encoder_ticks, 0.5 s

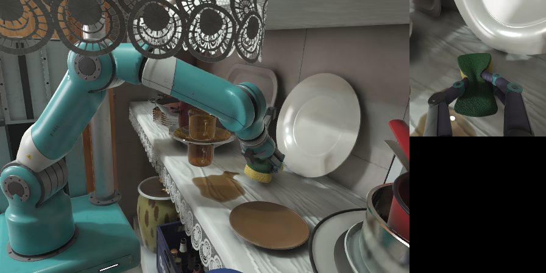R joints -49 27 82 30 68 -16, 272 468 45, -28 65 -71, 92 40 0, 18, tips 0 -18 119, 10 13 121, -10 16 122. Torso joints 329. Camera 717 7 307, -80 51 -31, 52 85 5
1488,2360,2985,2388,2826,1870,18,0,-18,119,10,13,121,-10,16,122,329

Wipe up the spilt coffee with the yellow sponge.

1514,2321,3051,2319,2997,1640,16,0,-20,121,10,13,122,-10,14,123,329
